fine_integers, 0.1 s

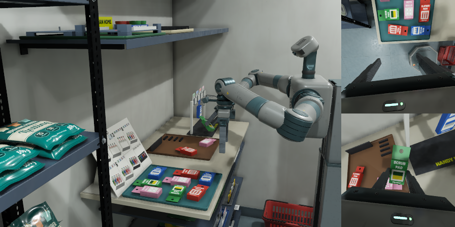R 603 -311 120, 63 -6 -78, -43 -85 -29, 57. L 443 460 267, 0 0 -100, 0 -100 0, 128. Base. Camera 333 1854 788, 23 -94 -26, -97 -24 -2
60300,-31118,11967,-27356,7911,-9899,5654,44334,45969,26748,31399,29,-34,12800,0,0,0

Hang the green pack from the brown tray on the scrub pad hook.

60842,-35253,12889,-26217,4886,-14718,5412,44323,45951,26751,31406,28,-35,12800,-2,7,0
